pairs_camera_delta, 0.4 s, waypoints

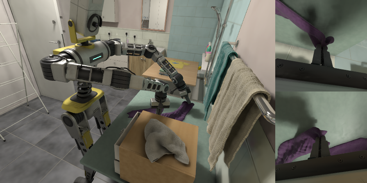R 131 154 900, -3 87 49, -100 1 -9, 3. L 386 78 1057, 50 81 30, 27 -47 84, 4. Base. Camera 1466, 4 -87 -50

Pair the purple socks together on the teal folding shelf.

R: position x=-37 y=-48 z=-8 rotation rx=+0.0 ry=-1.0 rz=+0.1 grip=-3 | L: position x=-59 y=-52 z=-3 rotation rx=+2.4 ry=-10.0 rz=+9.6 grip=+2 | base forward=+0 left=+0 turn_left=+0.0
